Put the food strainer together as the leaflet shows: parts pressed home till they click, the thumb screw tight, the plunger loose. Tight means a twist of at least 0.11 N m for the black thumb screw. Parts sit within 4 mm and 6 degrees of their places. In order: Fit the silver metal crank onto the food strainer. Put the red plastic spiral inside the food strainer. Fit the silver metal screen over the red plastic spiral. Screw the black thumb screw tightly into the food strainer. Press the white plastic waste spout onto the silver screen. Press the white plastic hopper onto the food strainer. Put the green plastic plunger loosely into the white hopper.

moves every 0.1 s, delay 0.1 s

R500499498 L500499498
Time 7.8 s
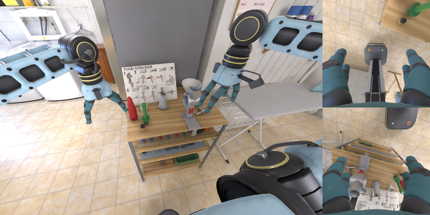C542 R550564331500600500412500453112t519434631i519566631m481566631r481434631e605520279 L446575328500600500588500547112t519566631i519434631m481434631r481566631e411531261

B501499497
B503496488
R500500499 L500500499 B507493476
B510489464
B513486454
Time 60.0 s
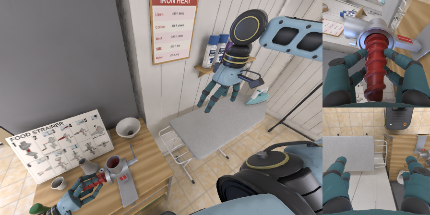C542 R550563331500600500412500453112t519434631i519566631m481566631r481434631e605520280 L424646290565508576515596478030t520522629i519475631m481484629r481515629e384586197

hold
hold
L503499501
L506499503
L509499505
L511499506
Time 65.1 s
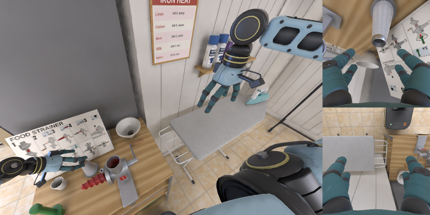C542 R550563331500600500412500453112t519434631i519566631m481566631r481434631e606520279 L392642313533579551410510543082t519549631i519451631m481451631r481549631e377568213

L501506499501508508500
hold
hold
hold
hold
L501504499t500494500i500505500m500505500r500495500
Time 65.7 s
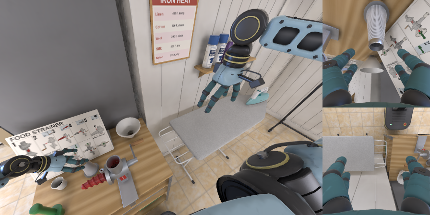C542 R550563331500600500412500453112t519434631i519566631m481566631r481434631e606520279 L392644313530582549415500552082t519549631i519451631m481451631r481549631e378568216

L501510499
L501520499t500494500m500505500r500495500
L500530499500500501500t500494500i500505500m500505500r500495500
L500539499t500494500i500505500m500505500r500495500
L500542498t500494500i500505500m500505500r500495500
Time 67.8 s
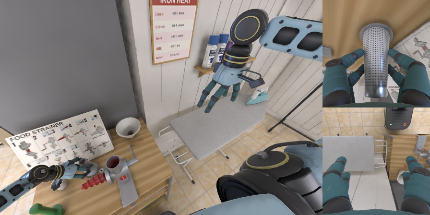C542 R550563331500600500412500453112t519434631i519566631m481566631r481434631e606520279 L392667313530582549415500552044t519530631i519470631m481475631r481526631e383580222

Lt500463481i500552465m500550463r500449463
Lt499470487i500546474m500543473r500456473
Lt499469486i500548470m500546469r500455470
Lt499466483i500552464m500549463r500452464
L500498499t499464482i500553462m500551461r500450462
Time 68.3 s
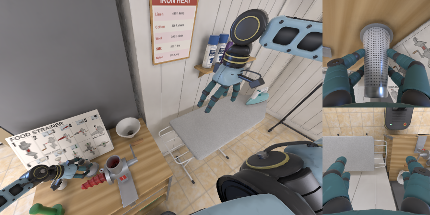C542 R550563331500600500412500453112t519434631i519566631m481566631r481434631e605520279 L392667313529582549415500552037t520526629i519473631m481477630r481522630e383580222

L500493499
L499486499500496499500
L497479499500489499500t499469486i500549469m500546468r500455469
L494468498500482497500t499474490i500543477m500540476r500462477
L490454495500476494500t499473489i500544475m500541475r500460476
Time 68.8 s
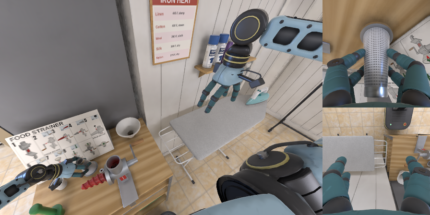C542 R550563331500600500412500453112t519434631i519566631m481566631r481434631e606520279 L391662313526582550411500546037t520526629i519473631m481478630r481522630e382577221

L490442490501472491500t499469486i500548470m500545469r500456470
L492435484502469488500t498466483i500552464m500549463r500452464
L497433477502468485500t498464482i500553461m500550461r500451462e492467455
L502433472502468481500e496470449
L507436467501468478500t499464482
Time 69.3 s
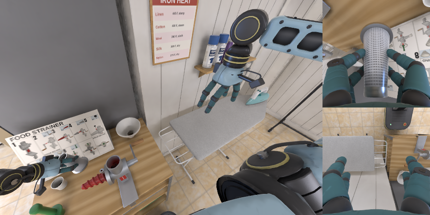C542 R550563331500600500412500453112t519434631i519566631m481566631r481434631e606521279 L387638308515578560401514505037t519526629i519473631m481478630r481521630e376564207

L511439464501467476500
L513445460499467473500
L515452457498467469500
L516462456496467466500
L516473456494468463500
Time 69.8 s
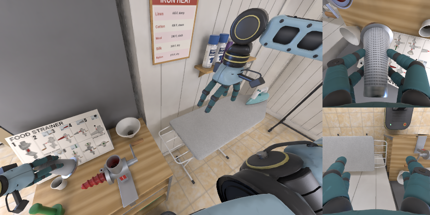C542 R550563331500600500412500453112t519434631i519566631m481566631r481434631e605520280 L392614292512574566422549460037t519526629i519473631m481478630r481521630e379556183

L514487458492470461500
L511501462490473460500
L506516467489476460500
L502531472488479459500
L497544477488483460500
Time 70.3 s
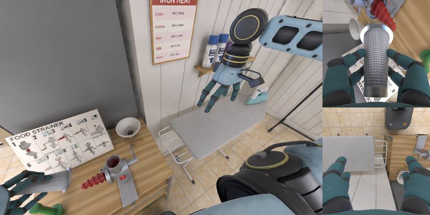C542 R550563331500600500412500453112t519434631i519566631m481566631r481434631e605520280 L397612277526572565480570431037t519526629i519473631m481478630r481521630e387555167

L493555483488487461500
L490560490490491463500
L488561495493494466500
L489553500497496470500
L491542502500497476500e482513552
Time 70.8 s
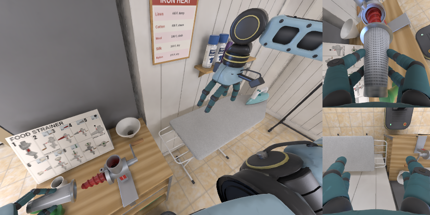C542 R550563331500600500412500453112t519434631i519566631m481566631r481434631e605520280 L394636271554559560528555421037t519526629i519473631m481478630r481521630e382557176

L494528504503498482500e489514542
L497514503504499488500
L500505502503499493500t499466484i501552464m501548465r501454467
Lt499471488i501546472m501540474r501462476
Lt499475490i501542477m501536479r501466481
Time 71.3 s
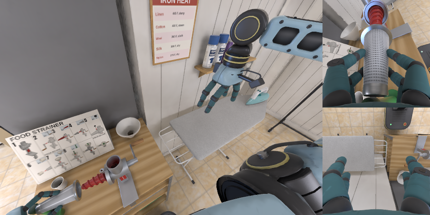C542 R550563331500600500412500453112t519434631i519566631m481566631r481434631e606520280 L393645272565543563541550424036t519526629i519473631m481480630r481519629e378563192

Li501542477m501536479r501466481
L500500499i501542477m501536479r501465481
hold
L501500499501500499500
L501500499502501498500
L502500500502501496500
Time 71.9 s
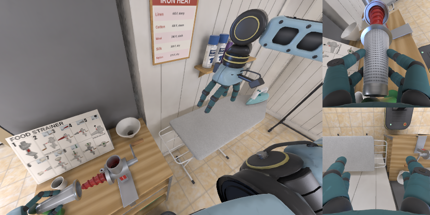C542 R550563331500600500412500453112t519434631i519566631m481566631r481434631e606520280 L392645272565542563542550424037t519526629i519473631m481480630r481520630e378564192

L503501501503502495500
L505501503503502494500
L510501505503502495500
L515500508
L523499511
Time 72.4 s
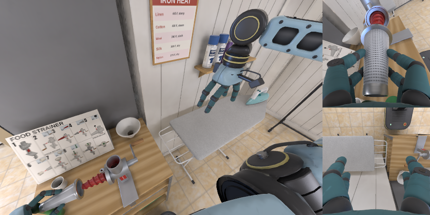C542 R550563331500600500412500453112t519434631i519566631m481566631r481434631e606520280 L395646274569535563543550425037t519526629i519473631m481480630r481520630e377566196

L531499515t499473490i501545474m501538477r501463479
L537499518t499469486i501549468m501542471r501459473
L540499520t499466484i501552463m501546466r501455468
L540499520t499464482i501553460m501547463r501454465
L538498519i501553460r501454466
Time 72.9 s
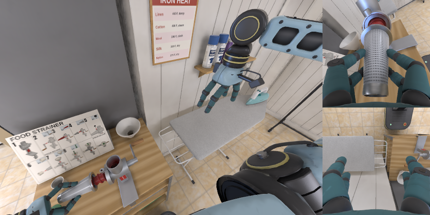C542 R550563331500600500412500453112t519434631i519566631m481566631r481434631e606520280 L408646281570535563543550425036t519526629i519473631m481480630r481519630e377567198

L532499515i501553460m501547464r501454466
L525499512
L519499510
L516500508
L514501507
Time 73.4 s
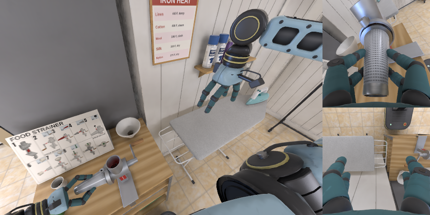C542 R550563331500600500412500453112t519434631i519566631m481566631r481434631e605520280 L420646287570535563543550425036t519526629i519473631m481480630r481519630e377569202

L513501507
L514500507
Li500553462m500547462r500453463
L513499506
hold
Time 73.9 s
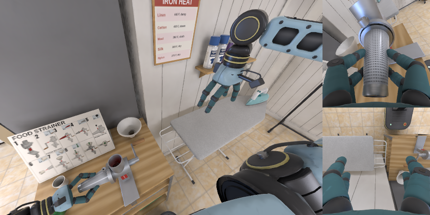C542 R551563331500600500412500453112t519434631i519566631m481566631r481434631e608521281 L423647289570534563543550425036t519526629i519473631m481480630r481519629e380570205

hold
hold
L505498501
L499498497
L498497497
hold
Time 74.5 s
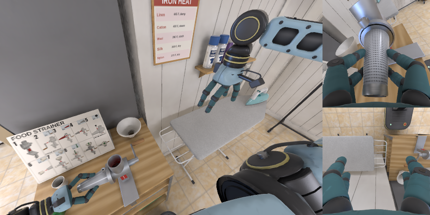C542 R551563331500600500412500453112t519434631i519566631m481566631r481434631e607521280 L422646288570534563543550425036t519526629i519473631m481480630r481519629e379570204

hold
hold
hold
hold
L500499498t499480493i500532487m500529486r500472486
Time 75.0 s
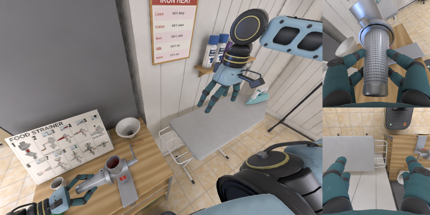C542 R550563331500600500412500453112t519434631i519566631m481566631r481434631e606520279 L420646287570534563543550425036t519526629i519473631m481480630r481519629e378570202

L501499499500500500500t500501500i500501500m500501500r500501500
Lt500502500i500498500m500498500r500502500
L500500499t500504500i500496500m500496500r500504500
L496500496t500510501i500490500m500486500r500513501
L490500493t499512501i500489500m500483500r500517501
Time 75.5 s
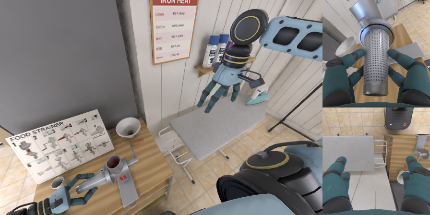C542 R550563331500600500412500453112t519434631i519566631m481566631r481434631e606520280 L420646288570534562543550425044t520529629i519470631m481476630r481523630e378570203

L478500486500500500500t499508501i500493500e499494495
L467500481t499502501i500498500m500493500r500507500
L463500479m500499500
L465500480
L476499485498501503500t500499500
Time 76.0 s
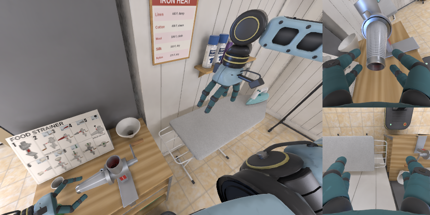C542 R550563331500600500412500453112t519434631i519566631m481566631r481434631e606520280 L409646282570534562543550425060t518538631i519462631m481462631r481538631e377568200

L486498490496501507500
L494495493494502513500
L497491491492504519500
L499487489492506525500e503481471
L499484486493509528500e505483468
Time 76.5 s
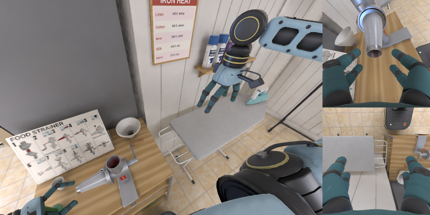C542 R550563331500600500412500453112t519434631i519566631m481566631r481434631e606520280 L404645277565550557532550419059t518537631i519462631m481463631r481537631e377563195

L499483483495513531500
L497485481496517533500
L493492479497522534500
L488500477496525534500
L482511475496528532500
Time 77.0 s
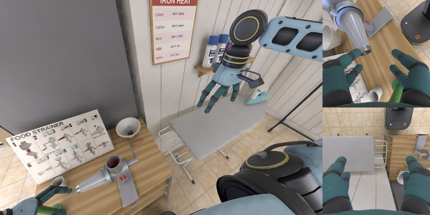C542 R550563331500600500412500453112t519434631i519566631m481566631r481434631e605520280 L402640269546579540490550414059t518537631i519462631m481463631r481537631e380558182

L476520473494529531500
L472528471492530528500
L469534469490529526500
L467539467489527523500
L467541467488526521500
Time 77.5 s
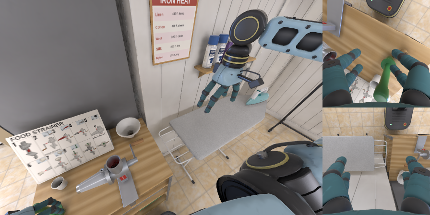C542 R550563331500600500412500453112t519434631i519566631m481566631r481434631e605520280 L391651258521596518439528426059t518537631i519462631m481463631r481537631e380558182

L472539469488524518500
L477535473489522515500e497509515
L485528480492518511500
L492520487495514506500
L498511494498509503500
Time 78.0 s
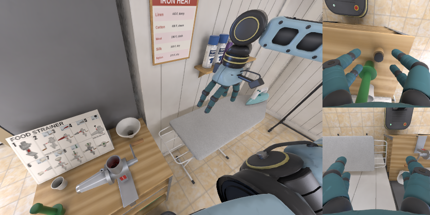C542 R550563331500600500412500453112t519434631i519566631m481566631r481434631e606520280 L380665247502600501415502447059t518537631i519462631m481463631r481537631e378560188

L500505497
hold
hold
hold
L500504498
L500508498
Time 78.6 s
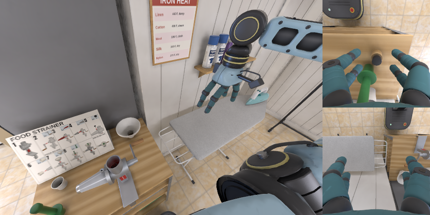C542 R550563331500600500412500453112t519434631i519566631m481566631r481434631e606520280 L379667246500600500412500452059t518537631i519462631m481463631r481537631e378561189

L500514498
L499517498
L500516498
L500513499
L500508499500500501500
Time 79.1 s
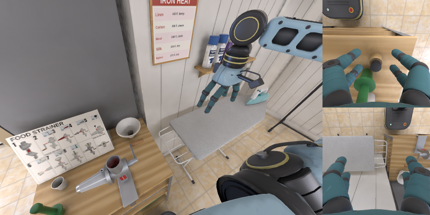C542 R550563331500600500412500453112t519434631i519566631m481566631r481434631e606520280 L379674246501600500412500452059t518537631i519462631m481463631r481537631e378563192

hold
L501501499
hold
hold
hold
L500499499500501500500t500488500i500512500m500512500r500488500
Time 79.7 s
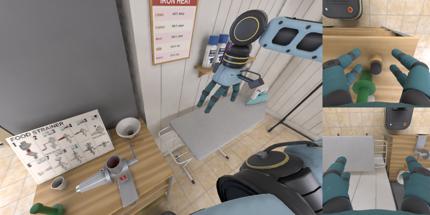C542 R550563331500600500412500453112t519434631i519566631m481566631r481434631e606520280 L379675246500600500412500452059t518537631i519462631m481463631r481537631e377564194

L500499499500502500500
Lt500488500i500512500m500512500r500488500
Lt500488500i500512500m500512500r500488500
Lt500496499i500506499m500506499r500494499
Lt500483494i500526490m500525491r500475491
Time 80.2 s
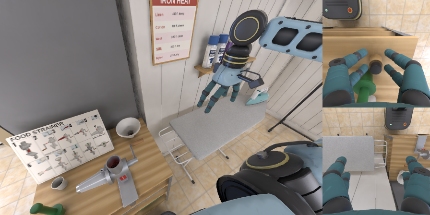C542 R550563331500600500412500453112t519434631i519566631m481566631r481434631e606520280 L379675246500600500411500453029t518522631i519477631m481477631r481523631e377564194

Lt500497500i500505500m500504500r500496500
Lt500499500i500502500m500502500r500498500
Lt500491497i500514494m500522491r500478491
L501499500t500477487i500532478m500539476r500461476
L501494500500499500500
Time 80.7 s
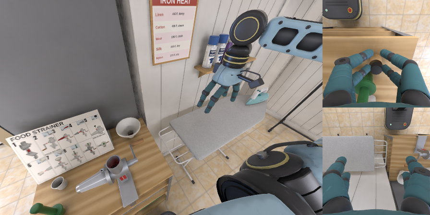C542 R550563331500600500412500453112t519434631i519566631m481566631r481434631e606520280 L379675246500600500411500453003t518511628i519492627m481482630r481518630e377564194

L501487500t500510504i500486506m500500501r500500501
L501479499500499500500t500511505i500484507
L502474500t500511505r500500502
L508470504m500501501
L515467509t500502501
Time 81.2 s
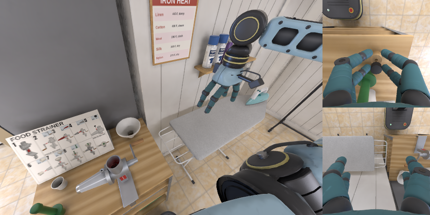C542 R550563331500600500412500453112t519434631i519566631m481566631r481434631e606520280 L379668246500600500412500452017t518518631i519484630m481481631r481520632e378562190

L526460516m500502500r500497499
L534452523r500497499
L540445527t500499500i500501500m500503499
L543442529500501500500m500504499r500497499
L545441530500502500500r500496499e494491523
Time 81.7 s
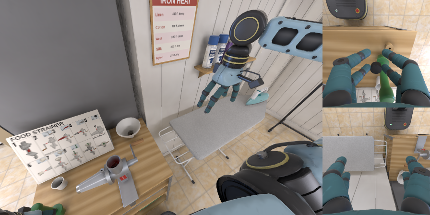C542 R550564331500600500412500453112t519434631i519566631m481566631r481434631e606520280 L392649254500600500412499452020t518518631i519482631m481481632r481519632e378559187

L546443532500504499500e493488533
L548447536500507499500m500504498e493486545
L549451540499511499500m500505498r500496498e495485556
L551459545500517499500e500485567
L552467548500524499500r500495498e507485574
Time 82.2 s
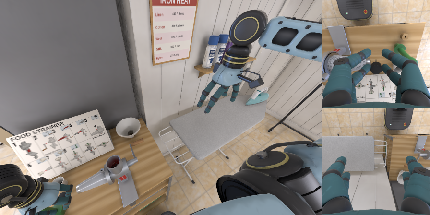C542 R550564331500600500412500453112t519434631i519566631m481566631r481434631e605521280 L411626270499600500408499461019t518518631i519483631m481481631r481519632e376554202

L551476548500532499500
L547483545500537500500m500505498
L537490535500540499500r500494498
L526496524501538499500
L515499513501531499500m500506498
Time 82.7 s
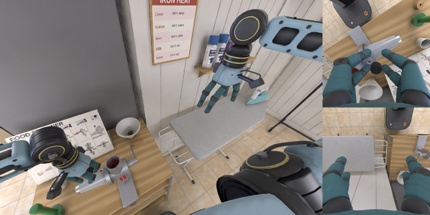C542 R550563331500600500412500453112t519434631i519566631m481566631r481434631e605520279 L430618288499600499400499508019t518518631i519483631m481481631r481519631e380549230

L507501505501522499500
L502501500501513500500
Lr500494498
Lr500493498
Lm500507498
